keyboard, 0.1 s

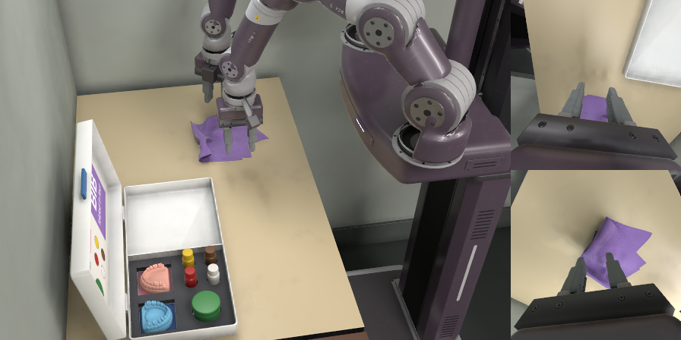R -91 1000 1374, -1 100 1, 90 2 -43, 38. L -31 979 1170, 0 100 1, -99 0 -16, 42. Base. Camera 1088, 0 67 74, 100 0 0

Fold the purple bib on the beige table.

R> d7 s1 e4
